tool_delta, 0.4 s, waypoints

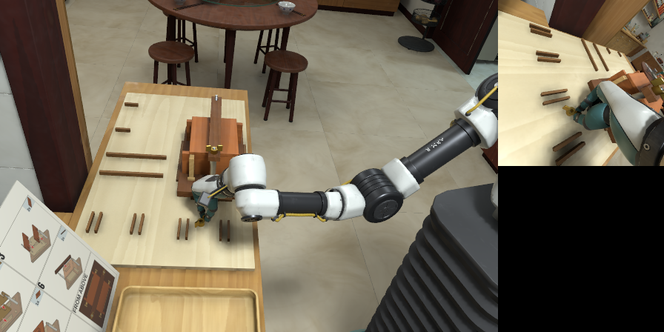R -31 743 710, 0 100 0, -73 0 69, 0, tips 15 38 125, 17 53 126, 6 43 74, -10 40 66, -21 39 60. Base. Camera 777, 7 63 77, 99 -10 0

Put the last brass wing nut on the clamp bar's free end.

R500500416500500500500t502514495i501490496m500500495r500500495l501500496 B500500500
